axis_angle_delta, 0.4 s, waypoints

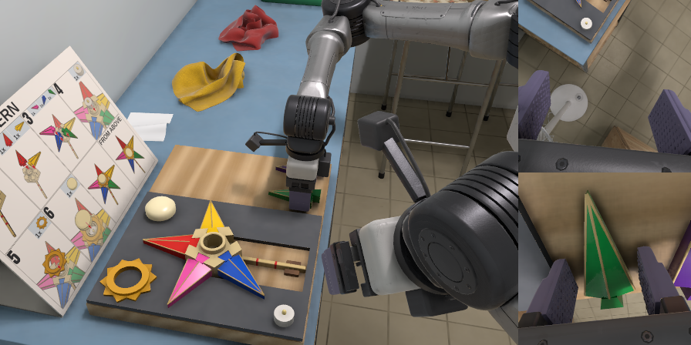R 437 -144 49, 0 0 -100, -17 -99 0, 58. L 390 291 349, 14 -55 -82, -97 -25 0, 94. Base. Camera 500 608 713, 2 -77 -63, -100 -3 0

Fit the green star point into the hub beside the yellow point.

right position: 0.0 0.0 -0.3; rotation: 0.32 -0.89 -0.34 0.1; gripper: 1.8
left position: 0.0 0.0 -0.1; rotation: 0.50 0.87 -0.07 0.1
base: -0.1 0.0 0.0
